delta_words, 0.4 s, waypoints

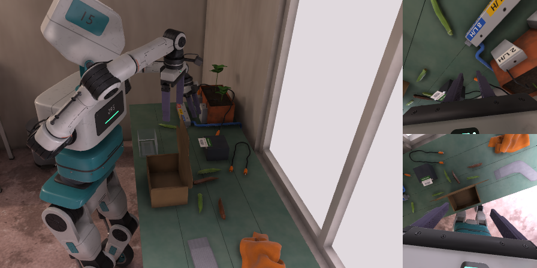R -68 622 1123, 0 100 0, -28 0 -96, 128. L 28 940 1657, 33 92 -22, 49 3 87, 40. Base. Camera 1052, 3 54 84, 100 -6 0

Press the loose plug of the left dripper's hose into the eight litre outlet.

R right 0 L right 36 down 12 near 41 tipaway 15 cw 38 tipleft 2 B500500500
